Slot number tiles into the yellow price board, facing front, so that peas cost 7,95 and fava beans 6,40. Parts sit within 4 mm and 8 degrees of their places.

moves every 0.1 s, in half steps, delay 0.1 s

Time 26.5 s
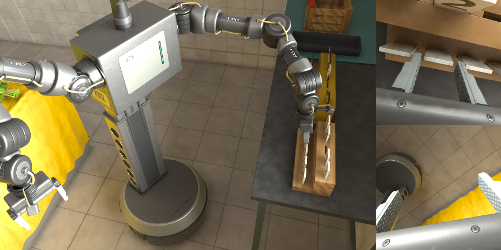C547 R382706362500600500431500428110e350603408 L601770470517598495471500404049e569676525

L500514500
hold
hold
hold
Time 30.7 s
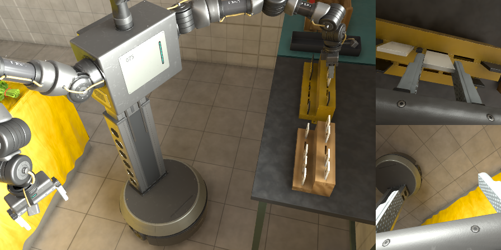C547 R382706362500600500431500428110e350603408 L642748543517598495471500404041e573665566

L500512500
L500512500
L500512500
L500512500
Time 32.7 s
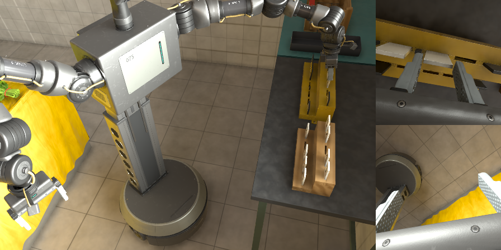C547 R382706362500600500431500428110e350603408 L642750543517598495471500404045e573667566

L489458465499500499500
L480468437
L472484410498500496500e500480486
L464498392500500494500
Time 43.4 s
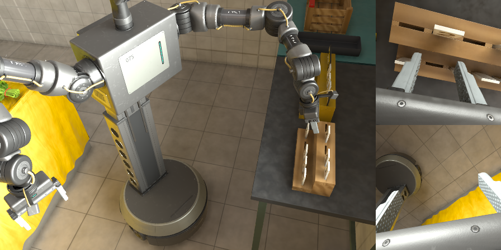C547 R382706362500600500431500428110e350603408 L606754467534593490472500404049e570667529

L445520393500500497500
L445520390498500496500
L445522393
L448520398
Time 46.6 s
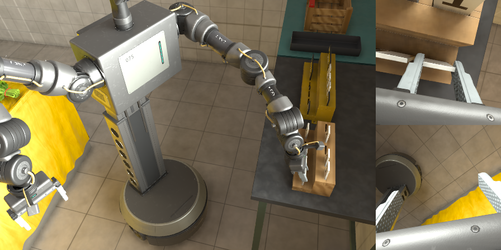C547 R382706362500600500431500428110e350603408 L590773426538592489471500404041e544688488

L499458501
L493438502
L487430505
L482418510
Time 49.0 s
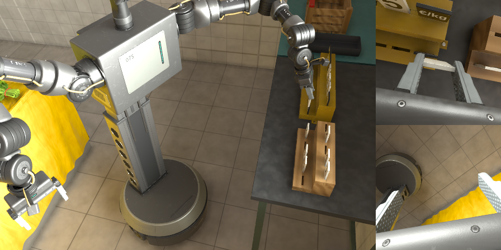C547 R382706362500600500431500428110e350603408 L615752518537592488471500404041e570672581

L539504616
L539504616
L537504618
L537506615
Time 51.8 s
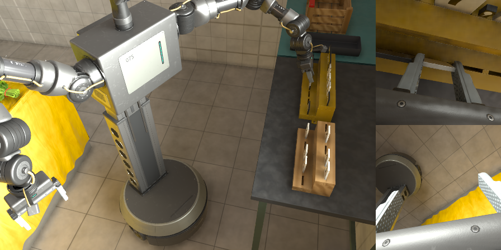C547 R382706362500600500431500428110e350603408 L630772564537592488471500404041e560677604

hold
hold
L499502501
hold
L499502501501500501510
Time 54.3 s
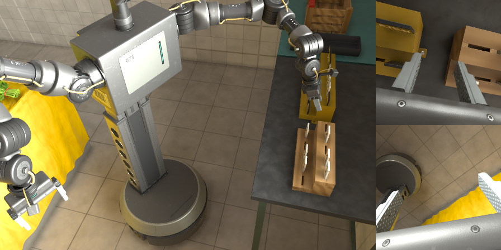C547 R382706362500600500431500428110e350603408 L618754497537592489471500404049e573673563

L477482379e497488384
L478482380
L480482379
L478482378
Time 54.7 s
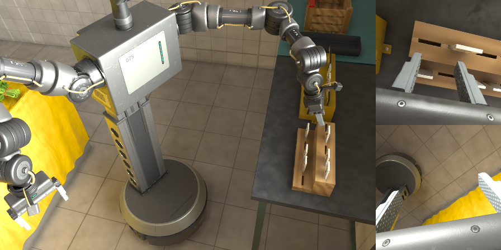C547 R382706362500600500431500428110e350603408 L614750474537592489471500404049e573671541

L477482379
L477482379
L478484386
L481488394
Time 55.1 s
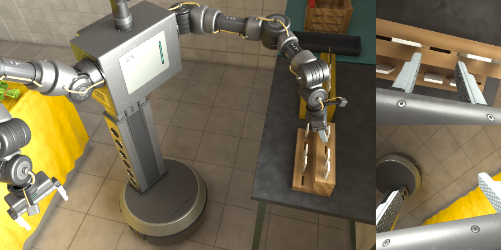C547 R382706362500600500431500428110e350603408 L609747450537592489471500404049e566671517

L487502424
L492518454
L500520483
L501510496500500500500
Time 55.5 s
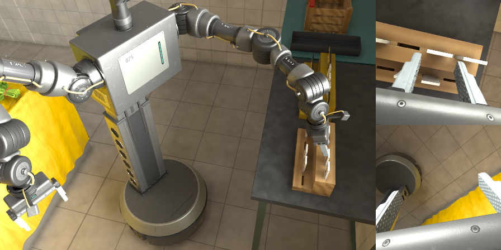C547 R382706362500600500431500428110e350603408 L607748437537592489471500404049e555673498

hold
hold
hold
L508516500
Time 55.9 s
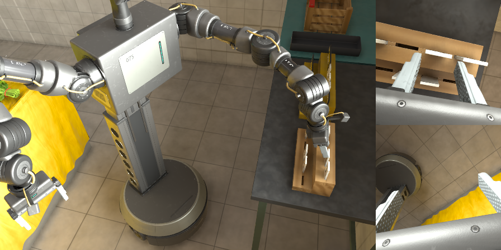C547 R382706362500600500431500428110e350603408 L607749437537592489471500404049e554674497

L518532498499500499500
L518540498
L515532495
L508520497
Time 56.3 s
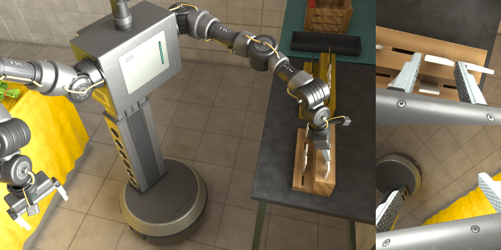C547 R382706362500600500431500428110e350603408 L610754436537592489471500404049e552677494

L504512498
hold
hold
hold
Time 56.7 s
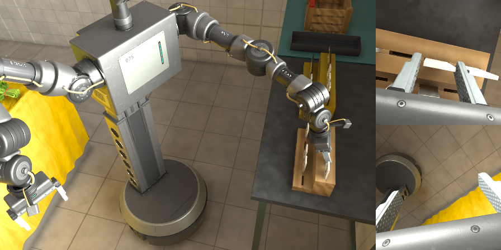C547 R382706362500600500431500428110e350603408 L611757436537592489471500404049e549680491

L500500500500500500485
hold
hold
hold
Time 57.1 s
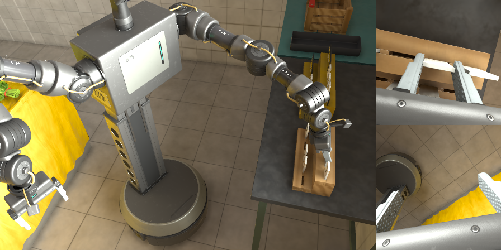C547 R382706362500600500431500428110e350603408 L611757436537592489471500404041e549680491

L500500500
hold
L500500500500500500490
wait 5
L500480500
L500462500
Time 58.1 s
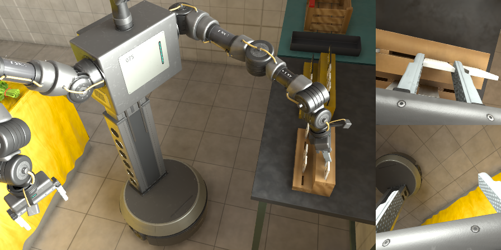C547 R382706362500600500431500428110e350603408 L611757436537592489471500404041e548680491

L494448503
L486452512e536458537
Re501498499 L484446532e554448568
L485448557
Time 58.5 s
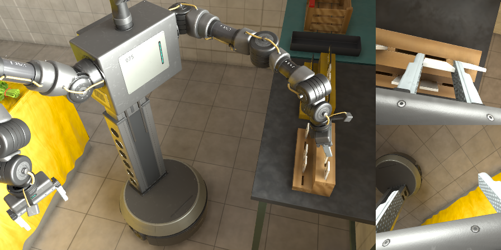C547 R382706362500600500431500428110e350603408 L609747437538592489471500404041e553674495

L497466585
L509488604
L518508618
L520514618
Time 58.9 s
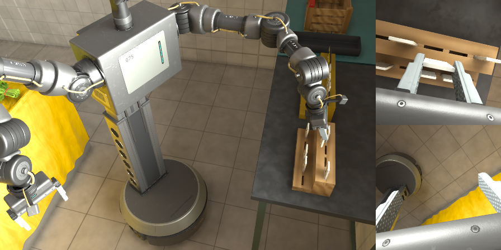C547 R382706362500600500431500428110e350603408 L609742453538592489471500404041e565668515

L519516617
L520514615e526500612
L520514615
L520514615
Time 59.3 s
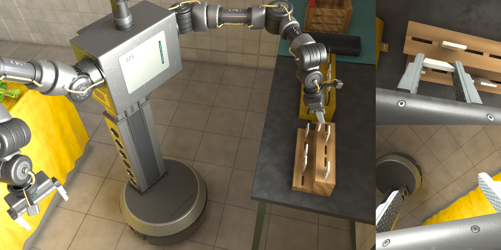C547 R382706362500600500431500428110e350603408 L613745476538592489471500404041e572669538

L520514615
L520514615
L520516618
L520516618
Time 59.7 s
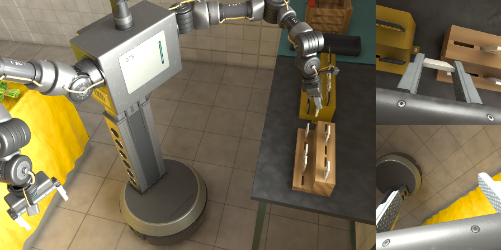C547 R382706362500600500431500428110e350603408 L617747498537592489471500404041e574670560

L520514615
L520512615e479500595
L519514617
L519516617
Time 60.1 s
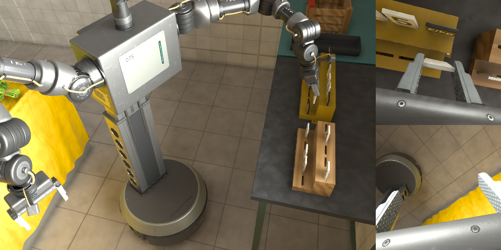C547 R382706362500600500431500428110e350603408 L621750521537592489471500404041e571672580

L519520614
L520526607
L517538584
L510548556
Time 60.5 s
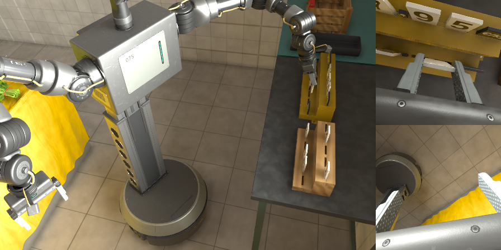C547 R382706362500600500431500428110e350603408 L625755542537592489471500404041e565673596

L504552531
L502548513
L502530504
L500514500
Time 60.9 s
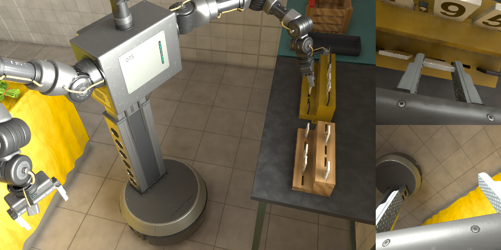C547 R382706362500600500431500428110e350603408 L625764548537592489471500404041e563676599

hold
hold
L500498500
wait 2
L501498499
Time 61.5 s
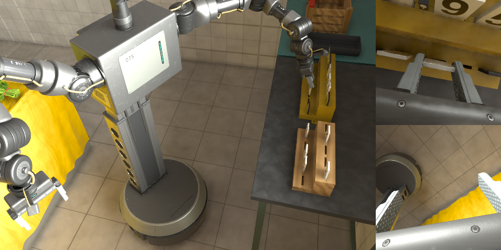C547 R382706362500600500431500428110e350603408 L625765548537592489471500404041e563677599

hold
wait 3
L500504500
L499508499
L497512500
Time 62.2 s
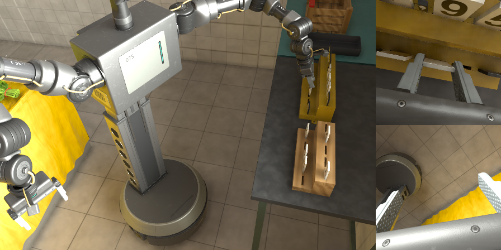C547 R382706362500600500431500428110e350603408 L626765548537592489471500404041e563677599

L500512500
L499514501
L500514500
L499512501
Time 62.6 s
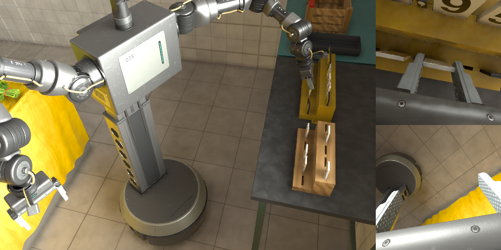C547 R382706362500600500431500428110e350603408 L625768548537592489471500404041e563678598

L500512500
L500512500
L500512500
L500512500
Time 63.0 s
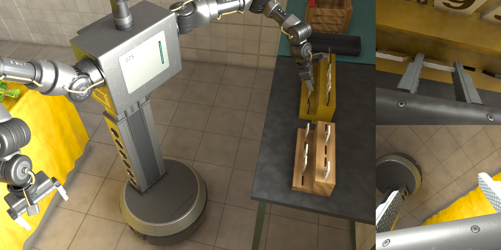C547 R382706362500600500431500428110e350603408 L626770548537592489471500404041e563679598

L500512500
L500508500
hold
hold
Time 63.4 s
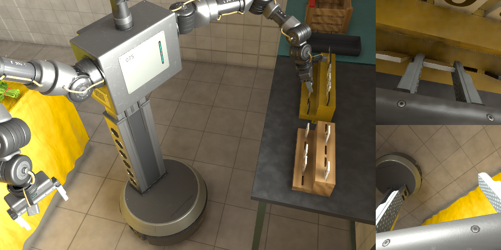C547 R382706362500600500431500428110e350603408 L626772548537592489471500404041e564680597

L500500500500500500510
L500500500500500500504
L500492500
L500472500
L499456499500500500504e499478507
L497452494
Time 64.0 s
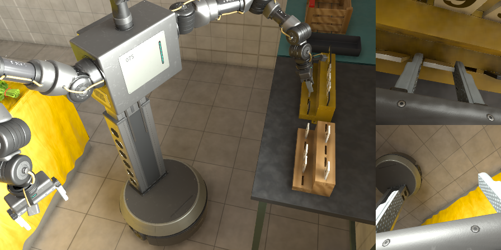C547 R382706362500600500431500428110e350603408 L626771548537592489471500404045e563679598

L492464479
L483476448502500504500
L475488416502500507500
L469494393502500507500
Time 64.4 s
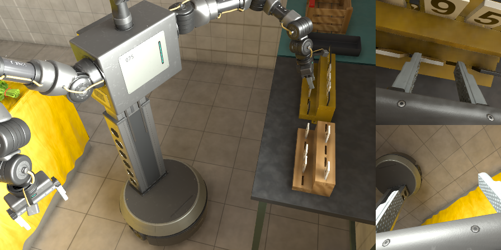C547 R382706362500600500431500428110e350603408 L624763544537592489471500404049e564676597

L465496382502500507500
L461498381503500508500e531500403
L461496378503500508500e528496395
L461496381503500508500e522496392
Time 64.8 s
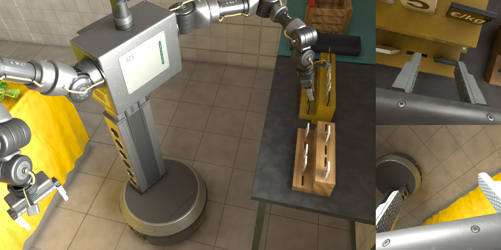C547 R382706362500600500431500428110e350603408 L617762522532594490471500404049e570676581

L460496379503500508500e517500386
L461498378503500508500e511500381
L461498378502500507500e504498382
L461496381502500507500
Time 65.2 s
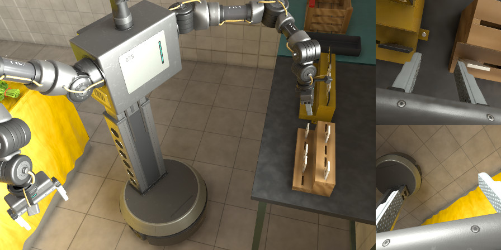C547 R382706362500600500431500428110e350603408 L610762499527596492471500404049e574676559

L461494381502500507500
L461498381503500508500
L461498384503500508500
L463498388502500507500
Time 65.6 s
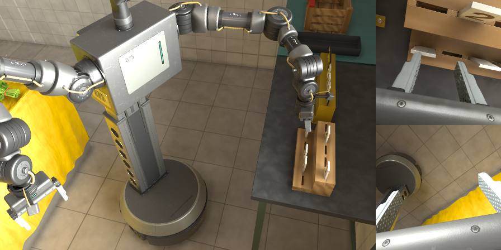C547 R382706362500600500431500428110e350603408 L603761476522597493471500404049e572676536

L469504408500500506500
L480518437
L491524469500500503500
L498518490
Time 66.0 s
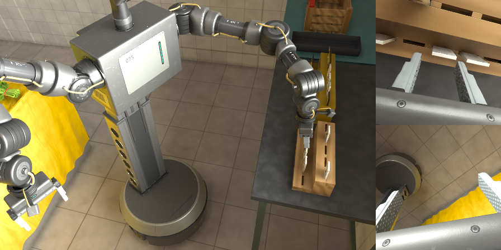C547 R382706362500600500431500428110e350603408 L596762457518598494471500404049e565678516

L501506499500500500500
hold
hold
L503516500
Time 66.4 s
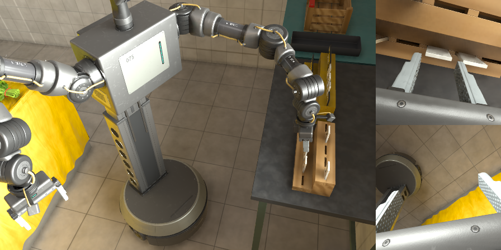C547 R382706362500600500431500428110e350603408 L596764456517598495471500404049e564679514

L506534497
L507544498
L507536498
L506524500
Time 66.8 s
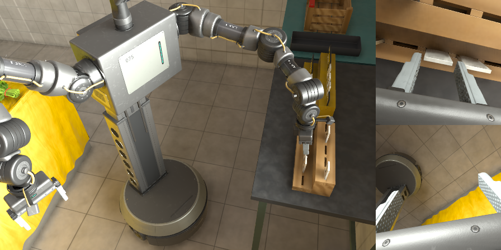C547 R382706362500600500431500428110e350603408 L597769455517598495471500404049e563683512

L501512499
hold
hold
L500500500500500500485
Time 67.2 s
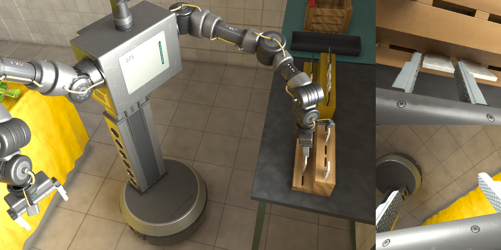C547 R382706362500600500431500428110e350603408 L598773455517598495471500404049e562685511

L501502501
hold
hold
hold
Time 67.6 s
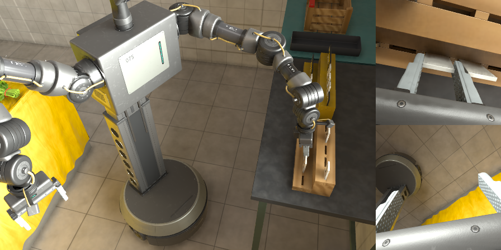C547 R382706362500600500431500428110e350603408 L598773455517598495471500404041e562685511

hold
L500480500500500500490e504480498
L500454503
L502422507
L505408518
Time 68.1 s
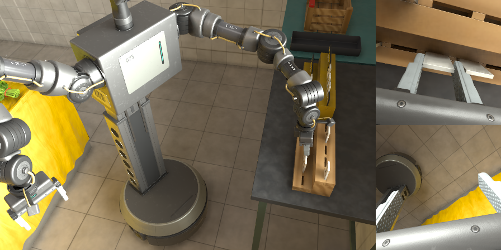C547 R382706362500600500431500428110e350603408 L598769455518598495471500404041e563682512

L513416542
L520434572
L528462595501500501500
L533478608e530472602
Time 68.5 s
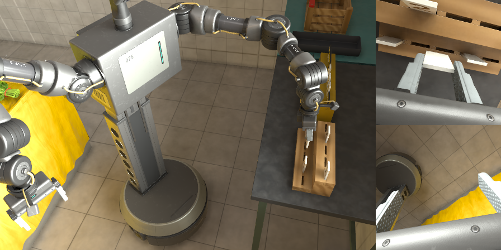C547 R382706362500600500431500428110e350603408 L600753463518598495471500404041e568672522

L534490615e524470605
L533490614
L531492612
L533492614
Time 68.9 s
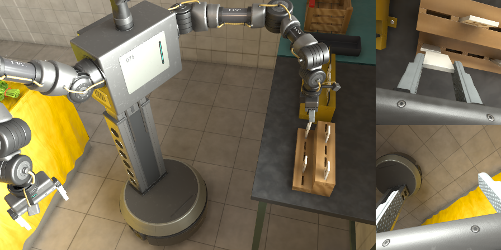C547 R382706362500600500431500428110e350603408 L606750484517598495471500404041e573668542

L533492614
L533492614
L533492611e493490589
L533494611
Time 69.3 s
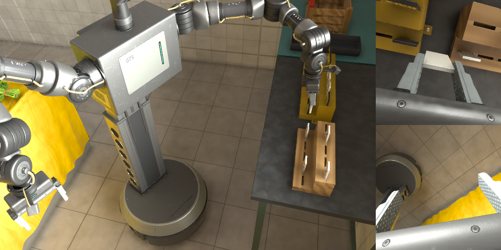C547 R382706362500600500431500428110e350603408 L612749506517598495471500404041e574667561

L533500611
L530510605
L522526581
L516544556
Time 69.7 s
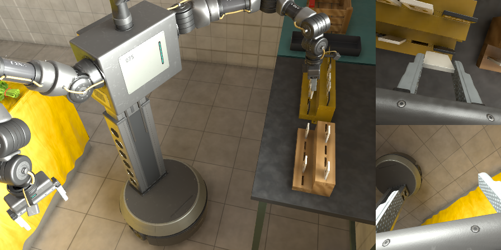C547 R382706362500600500431500428110e350603408 L619749527517598495471500404041e571667577

L508558529
L505562513
L503558503
L500550500
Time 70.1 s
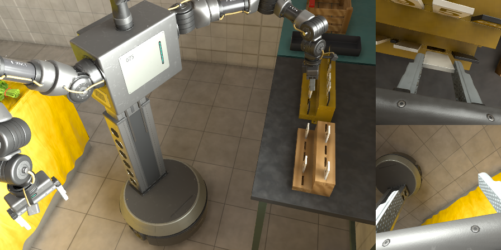C547 R382706362500600500431500428110e350603408 L621759535517598495471500404041e570672581

L500530500
hold
hold
hold
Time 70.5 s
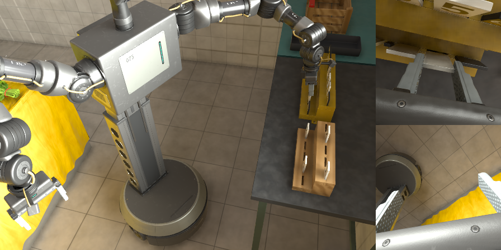C547 R382706362500600500431500428110e350603408 L621766535517598495471500404041e570675580

hold
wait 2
L499502499
L499506499
L499510499
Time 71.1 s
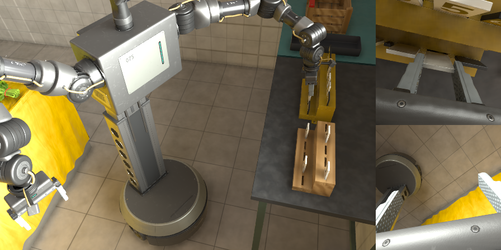C547 R382706362500600500431500428110e350603408 L621766535517598495471500404041e570675580

L500512500
L500512500
L500512500
L500512500
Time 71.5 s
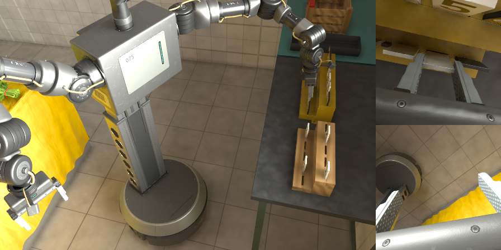C547 R382706362500600500431500428110e350603408 L621768534517598495471500404041e571676579

L500512500
L500512500
L500512500
L500512500
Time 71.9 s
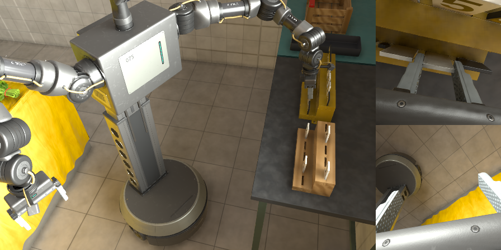C547 R382706362500600500431500428110e350603408 L621770534517598495471500404041e571677579

L500512500
L500508500
hold
hold
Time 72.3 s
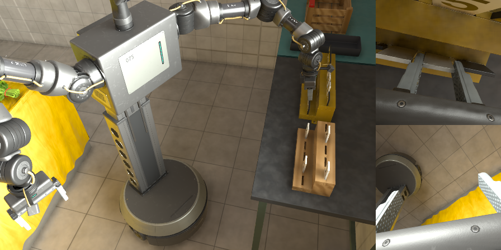C547 R382706362500600500431500428110e350603408 L621772534517598495471500404041e571679578

L500502500500500500510
L500502500500500500504
L500492500
L500472500
